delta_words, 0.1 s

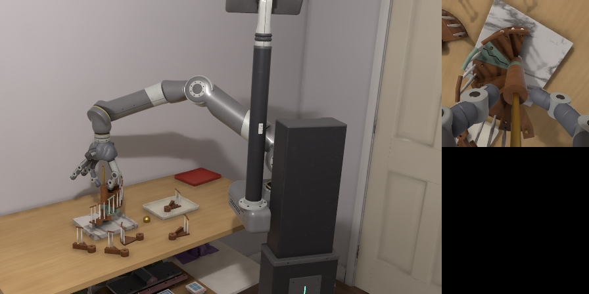R -433 688 1751, 0 100 0, -91 0 41, 36, tips 0 -31 176, 30 124 157, 0 28 178, -30 122 159. Base. Camera 873, 1 29 96, 100 -4 0

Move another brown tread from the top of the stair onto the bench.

R down 6 tipaway 0 close 7t500504500i500500500m500496500r500503497
